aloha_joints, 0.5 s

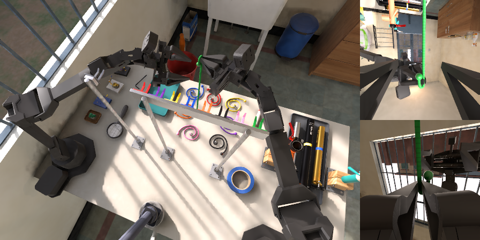R joints 36 23 52 70 42 -67, 488 1 445, 26 96 -4, -97 26 -2, 4. L joints 35 11 74 65 38 -70, 468 46 401, 34 -92 -19, 94 34 5, 66. Camera 110 -123 910, 33 20 -92, 43 -90 -5
[0.610, 0.186, 1.292, 1.128, 0.667, -1.215, 1.00, 0.632, 0.409, 0.914, 1.217, 0.728, -1.165, 0.06]

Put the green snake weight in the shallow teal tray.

[0.614, 0.208, 1.257, 1.114, 0.666, -1.198, 0.70, 0.632, 0.409, 0.914, 1.217, 0.728, -1.165, 0.00]
